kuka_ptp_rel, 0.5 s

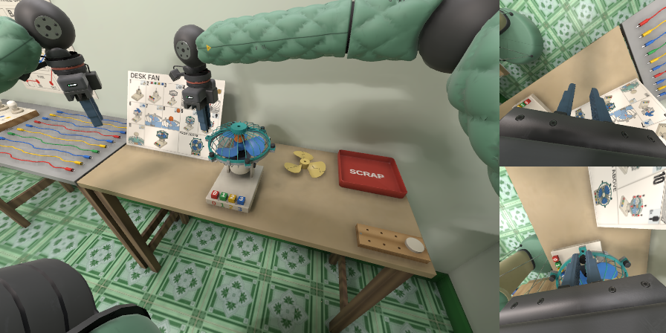R joints 111 -7 -97 87 -69 82 -4, 608 362 200, 0 0 -100, 100 9 0, 12. L joints 133 99 -106 125 100 -114 -12, 459 604 247, 0 0 -100, 65 76 0, 28. Torso joints 521. Camera 138 39 509, 71 27 -65, 36 -93 0

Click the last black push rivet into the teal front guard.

R: PTP_REL {A1 -0.65, A2 -0.09, A3 -0.60, A4 0.31, A5 -0.63, A6 -0.68, A7 0.27}
R: GRIP(0.0)
